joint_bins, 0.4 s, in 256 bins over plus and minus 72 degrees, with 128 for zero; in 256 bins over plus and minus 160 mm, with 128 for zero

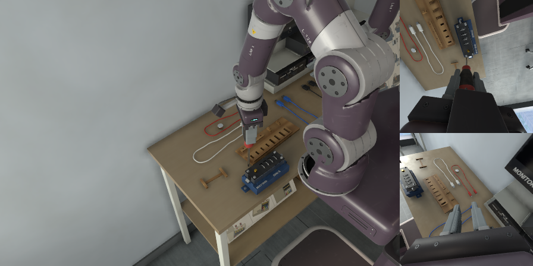R joints 27 9 56 106 99 46 -11, 409 -191 218, 52 53 -67, 84 -45 29, 26. L joints 0 4 33 124 -1 19 -116, 318 188 237, 0 1 -100, -89 45 0, 30. Torso joints 816. Base. Camera -156 618 940, 60 -34 -73, -59 -80 -11

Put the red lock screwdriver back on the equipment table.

128 128 128 128 128 128 128 71 120 133 122 120 135 146 151 1 128 128 128 128
